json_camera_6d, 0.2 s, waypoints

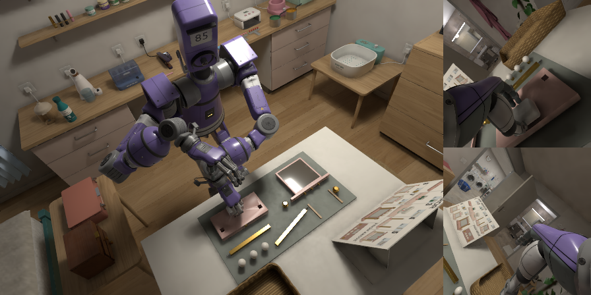R 13 94 817, 40 84 36, 73 -5 -68, 96, tips 15 -12 123, 21 106 124, 4 106 125, -13 107 122. L 56 251 1125, 33 54 78, -50 -60 62, 40, tips 15 -19 124, 24 -74 125, 6 -75 125, -10 -40 66. Base. Camera 1087, -15 -64 -75
{"right": {"position": [0.013, 0.094, 0.817], "rotation": [0.556, -0.538, 0.634, 0.729, -0.050, -0.682], "gripper": 0.096, "thumb": [0.015, -0.012, 0.123], "index": [0.021, 0.106, 0.124], "middle": [0.004, 0.106, 0.125], "ring": [-0.013, 0.107, 0.122]}, "left": {"position": [0.056, 0.251, 1.125], "rotation": [-0.803, 0.592, -0.072, -0.500, -0.602, 0.623], "gripper": 0.040, "thumb": [0.015, -0.019, 0.124], "index": [0.024, -0.074, 0.125], "middle": [0.006, -0.075, 0.125], "ring": [-0.010, -0.040, 0.066]}, "base": [0.000, 0.000, 0.000]}

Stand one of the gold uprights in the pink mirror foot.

{"right": {"position": [0.012, 0.094, 0.817], "rotation": [0.556, -0.538, 0.634, 0.730, -0.049, -0.682], "gripper": 0.096, "thumb": [0.015, -0.012, 0.123], "index": [0.021, 0.106, 0.124], "middle": [0.004, 0.106, 0.125], "ring": [-0.013, 0.107, 0.122]}, "left": {"position": [0.068, 0.239, 1.101], "rotation": [-0.802, 0.587, -0.107, -0.513, -0.588, 0.625], "gripper": 0.033, "thumb": [0.015, -0.020, 0.124], "index": [0.024, -0.074, 0.126], "middle": [0.006, -0.075, 0.126], "ring": [-0.010, -0.041, 0.066]}, "base": [0.000, 0.000, 0.000]}
